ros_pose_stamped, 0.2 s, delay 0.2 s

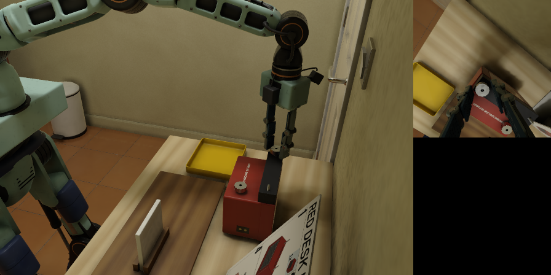R 698 145 177, 0 0 -100, 79 -61 0, 40. Base. Camera 745 -616 660, -24 81 -53, 96 29 0
pose: {position: {x: 0.6983, y: 0.1452, z: 0.1768}, orientation: {x: 0.898, y: 0.440, z: 0.000, w: 0.000}}
gripper: {position: 0.0396}
base: {forward: 0.0000, left: 0.0000, turn_left: 0.000}

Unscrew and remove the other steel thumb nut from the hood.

pose: {position: {x: 0.6978, y: 0.1443, z: 0.1768}, orientation: {x: 0.898, y: 0.440, z: 0.000, w: 0.000}}
gripper: {position: 0.0156}
base: {forward: -0.0001, left: -0.0001, turn_left: 0.000}
